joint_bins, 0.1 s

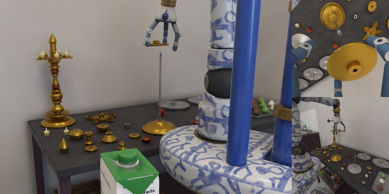R joints 47 0 18 96 5 76 -33, 418 -175 356, 16 1 -99, 99 5 16, 112, tips 0 -60 149, 60 27 147, -60 27 147. Torso joints 448. Base. Camera -339 850 443, 62 -75 -24, -77 -64 0

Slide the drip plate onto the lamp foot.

128 122 128 131 129 128 131 174 128 128 128 128 128 128 128 128 128 128 128 128 128
